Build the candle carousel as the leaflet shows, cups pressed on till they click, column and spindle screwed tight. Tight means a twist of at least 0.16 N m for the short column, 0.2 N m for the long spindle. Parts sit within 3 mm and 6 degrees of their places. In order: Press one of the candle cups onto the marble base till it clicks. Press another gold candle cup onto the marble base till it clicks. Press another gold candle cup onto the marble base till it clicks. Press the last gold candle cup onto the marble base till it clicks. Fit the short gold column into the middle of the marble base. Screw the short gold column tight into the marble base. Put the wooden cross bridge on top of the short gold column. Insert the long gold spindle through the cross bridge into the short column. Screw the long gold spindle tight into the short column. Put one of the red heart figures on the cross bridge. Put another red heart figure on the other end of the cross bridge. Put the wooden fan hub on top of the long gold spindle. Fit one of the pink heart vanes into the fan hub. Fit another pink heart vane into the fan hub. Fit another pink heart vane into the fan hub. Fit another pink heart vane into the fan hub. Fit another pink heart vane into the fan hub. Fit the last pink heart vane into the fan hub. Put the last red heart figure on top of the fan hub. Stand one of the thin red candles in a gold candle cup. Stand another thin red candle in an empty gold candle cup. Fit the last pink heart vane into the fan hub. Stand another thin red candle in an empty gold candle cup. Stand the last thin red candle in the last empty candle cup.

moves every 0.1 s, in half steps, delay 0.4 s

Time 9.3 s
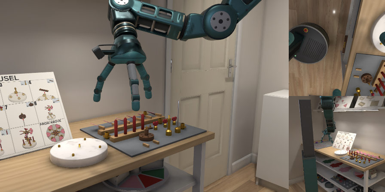C511 R490534412500600500470500595148t500416653i573542653m427542653e550484429

hold
B500500503
B499500510
B497500521
R500500498 B495500532
B494500542
B493500550
R501500496 B492500559
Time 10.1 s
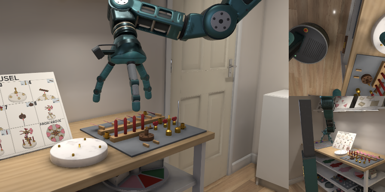C511 R490534411500600500469500595148t500416653i573542653m427542653e550484428

B491499566
B490499573
B489499576
B488499580
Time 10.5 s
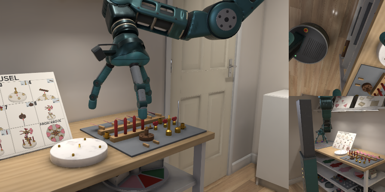C511 R492534391500600500457500590148t500416653i573542653m427542653e549484418

B488499581
B488499583
B489499583
B489499581
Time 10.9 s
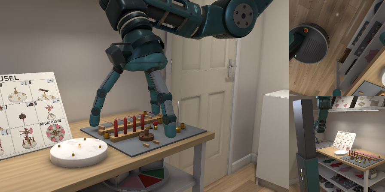C511 R499534365500600500441500580148t500416653i573542653m427542653e550484400

B489499577
B490499572
B491499566
B492499559
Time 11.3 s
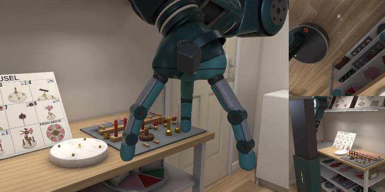C511 R517534330500600500421500562148t500416653i573542653m427542653e556484380

B493499550
B494500541
B495500532
R498500502 B497500522
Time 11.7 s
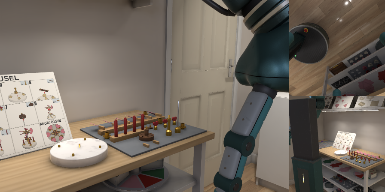C511 R537534308500600500410500544148t500416653i573542653m427542653e566484364

B498500512
R497498504 B503500501
R497498504 B513500490
B527499480
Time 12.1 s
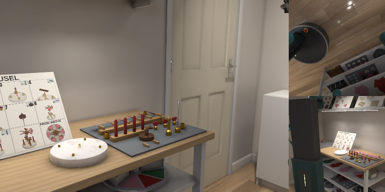C511 R549534298500600500406500534148t500416653i573542653m427542653e573484356

B540499472
R487502506 B550498466
B558498460
B563497455
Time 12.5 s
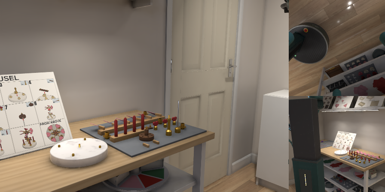C511 R548533299499600500406499534148t500416653i573542653m427542653e571484356

B565497455
B564497455
B560498459
B552498463
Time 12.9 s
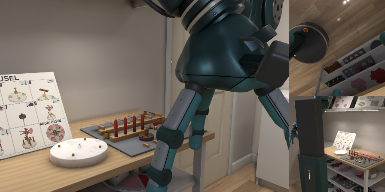C511 R516534317500600500410500544148t500416653i573542653m427542653e549484370

B543499470
B531499478
B518500488
R509498493
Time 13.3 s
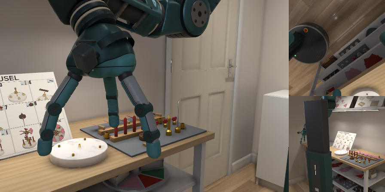C511 R482534342500600500417500555148t500416653i573542653m427542653e522484391

hold
hold
hold
hold
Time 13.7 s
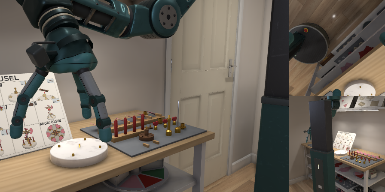C511 R468534355500600500420500560148t500416653i573542653m427542653e509484403

hold
hold
hold
hold
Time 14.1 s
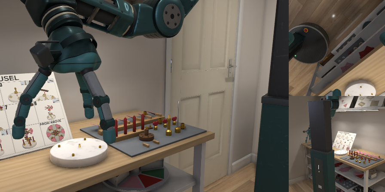C511 R470534354500600500420499560148t500416653i573542653m427542653e509484403

R496510518498500512500t500505500i496498500m504498500
R488520541495498526500t500511500i491495500m509495500
R485526567493492539500t500511500i490494500m510494500
R485526583493484550500t500509500i491495500m509495500
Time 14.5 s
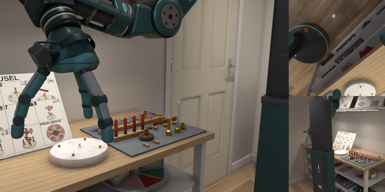C511 R469534354500600500420500560148t500416653i573542653m427542653e509484403

R485526595497472552500t500506500i491495500m509495500
R487524599503460551500t500505500i491495500m509495500
R489522599510452548500t500505500i491495500m509495500
R491520600516446545500t500507500i491495500m509495500
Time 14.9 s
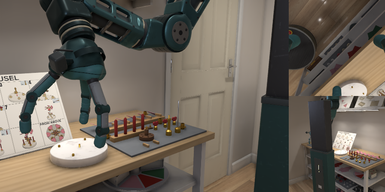C511 R467537361483599496419489558132t500426653i564537653m436537653e516492410

R493516600521442539500t500508500i490494500m510495500
R495514600524440531500t500508500i490494500m510494500
R497512598529440526500t500508500i490494500m510494500
R499512597532438520500t500508500i490494500m510494500
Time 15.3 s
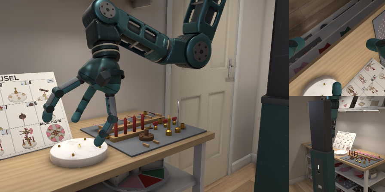C511 R463542382451586487416458536111t500433653i554531653m446531653e532503425

R501510595532438514500t500508500i490494500m510494500
R501508595535438509500t500508500i489494500m511494500
R501508597536438505500t500511500i489494500m511494500
R501508597536436503500t500512500i489494500m511494500
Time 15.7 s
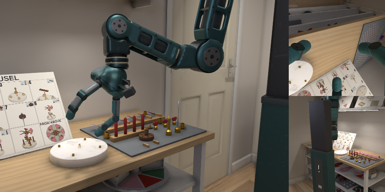C511 R461545405439575474425435485083t500445653i541523653m459524653e544507434

R501508597536436501500t500513500i495497500m505497500
R501506597536438499500t500513499i495497499m505497499
R501506597536438499500t500507499i498499499m502499499
R501506595534436499500t500508497i487493495m513492495
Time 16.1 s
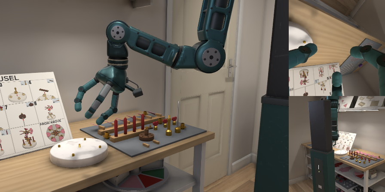C511 R462546425449579466447440440056t500456653i528516653m472516653e546507437

R500506593535436497500t500502500i499499500m501499500
R500506593535436495500t500503501
R500506593533436494500
R500506593533436494500t500506498i493496497m507496497
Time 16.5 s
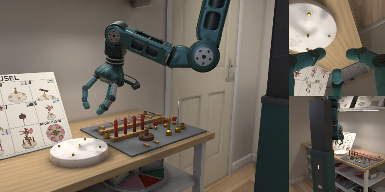C511 R463548446465587467483459410038t500470652i522513652m478513652e544507439

R500510591533436492500t500501500i501501500m499501500
R500514589533436492500
R501522583530440490500i505503502m495503502
R502530575527446492500
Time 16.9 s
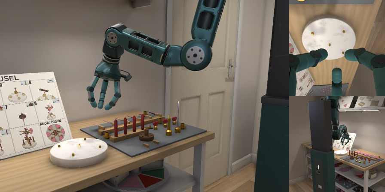C511 R464550466482595476526481405033t500474652i521512652m479512652e540506442

R501536555519458492500
R503538535513474496500
R502526516506488499500
hold
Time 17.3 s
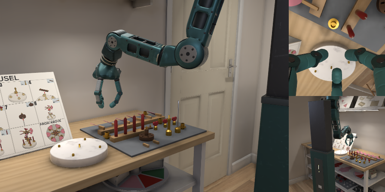C511 R464554484496600492565497424033t500474652i521512652m479512652e537505446

hold
hold
hold
R498516502502498500500
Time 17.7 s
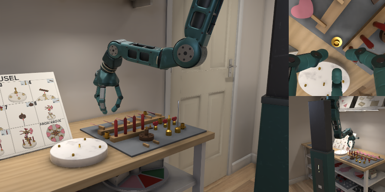C511 R465560491500600500577500436034t500474652i522513652m478513652e536505448

R496534503502496500500
R494550503
R496556503500498500500
R500554500500500500500
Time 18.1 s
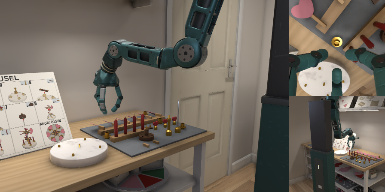C511 R465560491499600500577500436034t500474652i522513652m478513652e537505448

R504542499500502500500
R504524497
R502508498500502500500
hold
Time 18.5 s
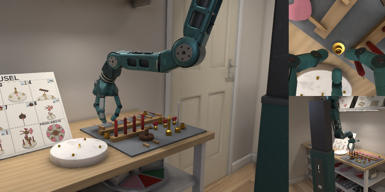C511 R464571492500600501578500437034t500474652i522513652m478513652e535505449

hold
R499518494
R500536488
R501542490
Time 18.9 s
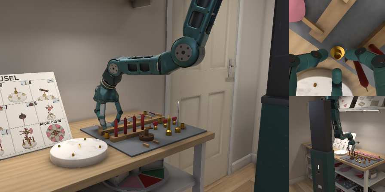C511 R464575491500600500577500436034t500474652i522513652m478513652e535504449

R501536496
R500522500
hold
hold
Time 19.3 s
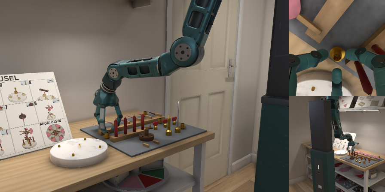C511 R464580490500600500577500436034t500474652i522513652m478513652e534504449

hold
Rt500505500i496498500m504498500
hold
Rt500505500i496497500m504497500
Rt500505500i495497500m505497500
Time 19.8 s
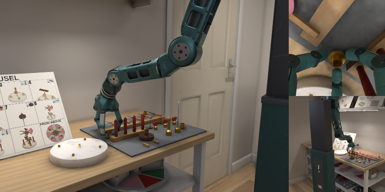C511 R464584490500600500577500436034t500474652i522513652m478513652e533504450

Rt500505500
Rt500505500i495497500m505497500
Rt500505500i495497500m505497500
Rt500503500i499500500m501500500
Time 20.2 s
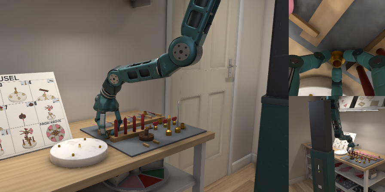C511 R464584489500600500577500436025t500480652i518510653m482510653e533504450

Rt500503498i494497496m506497496
Rt500507496i489494493m511494493
Rt500510494i485491491m515491491
hold
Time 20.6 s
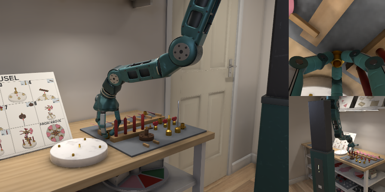C511 R464584489500600500577500436017t500485653i515509654m485509654e533504450

R500494500
R500482500
R498474500
R498468500
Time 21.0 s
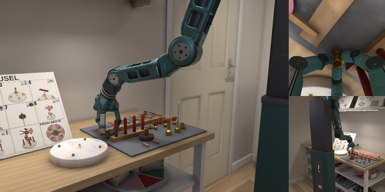C511 R464584489500600500577500436016t500485652i515509653m485509653e533504450

R500474500
hold
hold
hold
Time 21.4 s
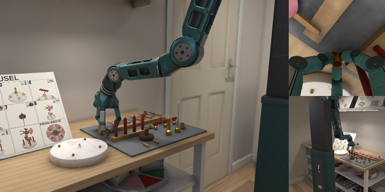C511 R464581489500600500577500436016t500485652i515509653m485509653e534504449

hold
R482490498504490501500
R465478491506480499500
R447466475506478497500
R437460455504484497500
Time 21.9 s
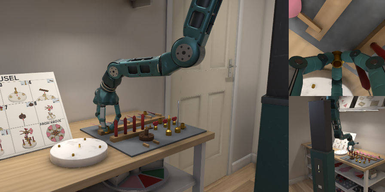C511 R464578489500600500577500436016t500485652i515509653m485509653e535505449

R440462439496496497500
R451470431490506497500
R468488439488512496500
R480506455492512499500
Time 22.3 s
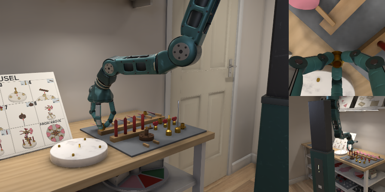C511 R458574487501600504583501445016t500485652i515509653m485509653e531503449

R491510479
R497504494498502500500
hold
hold
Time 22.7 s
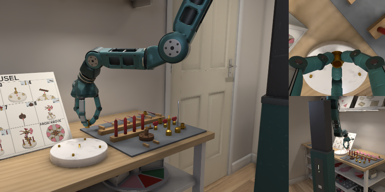C511 R448568475503600501583498445016t500486652i515509653m485509653e524501447

R500518500498500500500
R500536498
R502538498
R502528500
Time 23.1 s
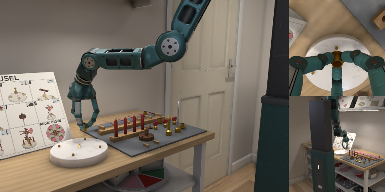C511 R446569471503600498581496441016t500486652i515509653m485509653e522500446

R500520500
R500514500
hold
R500502500
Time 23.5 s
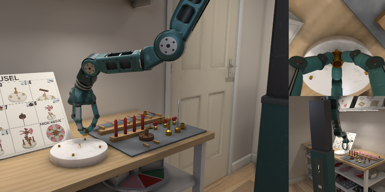C511 R447575471504600497581495441016t500486652i515509653m485509653e521500447

hold
hold
R500504500
R500512500
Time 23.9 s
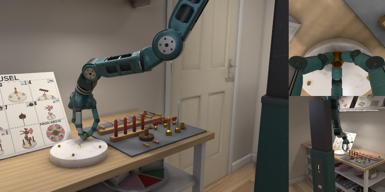C511 R447578471504600497581495441016t500486652i515509653m485509653e520499447

R500516500
R500522500
R500528500
R500532500
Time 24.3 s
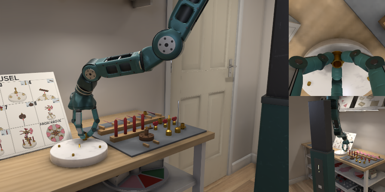C511 R447578471504600497581495441016t500486652i515509653m485509653e520499447

hold
hold
R500522500
R500514500
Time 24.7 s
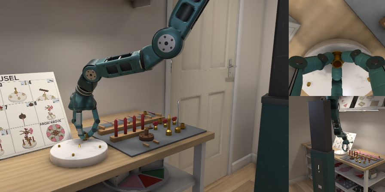C511 R447579471503600497581496441017t500486651i515509652m485509653e518498447

R500506500
R500498500
R500494500
R500492500
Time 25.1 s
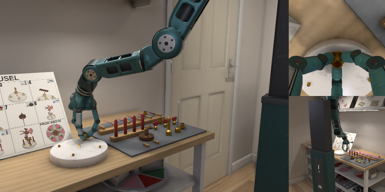C511 R447579471503600497581496441016t500486651i515509652m485509652e518498447

hold
hold
Rt500509496i486492492
Rt500505497i491495494m510494494
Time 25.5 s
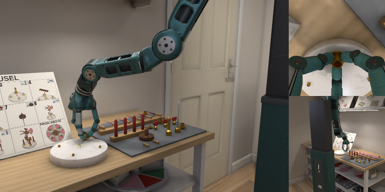C511 R447578471504600497581495441016t500486651i514508652m485509653e520499447

Rt500496500i500500498m500500498
Rt500490501i507504500m494504500
Rt500489501i508504500m493504500
R502500500500500498500i508504501
R502502500i503502500
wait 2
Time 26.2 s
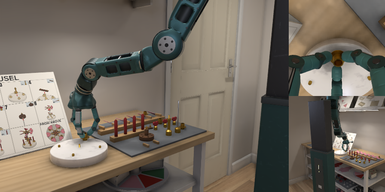C511 R446577471503600497581496441020t500482651i516509652m484509652e520499447

hold
R502496500
R502478500
R503460504500502500500
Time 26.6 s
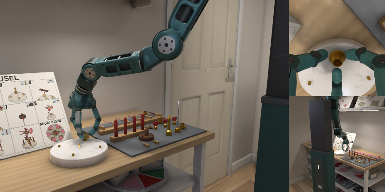C511 R446577471504600497581495441035t500474652i522513652m478513653e520499447

R523450527502510500500
R545452555504518501500
R564464577506524501500
R575480587506528501500
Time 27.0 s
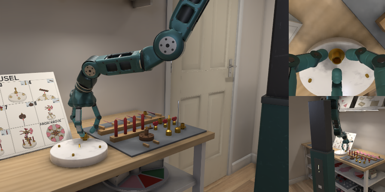C511 R447574471504600497581495441035t500474652i522513652m478513653e520499447

R583490590506530499500
R585496588506532499500
R586500584506532499500
R588502584506532501500
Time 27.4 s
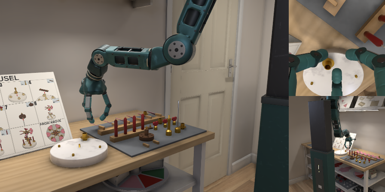C511 R455566481503600499573498432035t500474652i522513652m478513653e528503448

R590504583504532501500
R590506581502534500500
R590508579502534500500
R593510577502534502500
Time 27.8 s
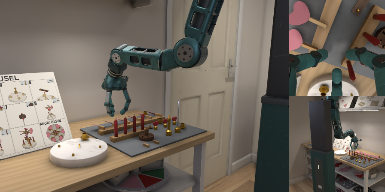C511 R474565502503600503554501416035t500474652i522513652m478513653e537505449

R595512575500532502500
R595514575498532502500
R590522569498530502500
R583528562498528502500
